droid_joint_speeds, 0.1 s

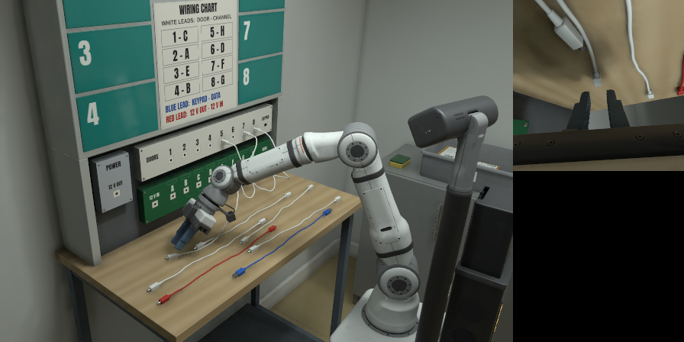R joints -24 17 101 45 36 -70, 582 338 47, 31 59 -74, -89 46 -1, 22. Torso joints 289. Base. Camera -236 1134 774, 52 -75 -41, -81 -58 2

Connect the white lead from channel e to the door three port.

[-0.04, 0.19, 0.00, 0.16, -0.16, -0.17, 0.80, -0.001, 0.000, 0.000, 0.00]
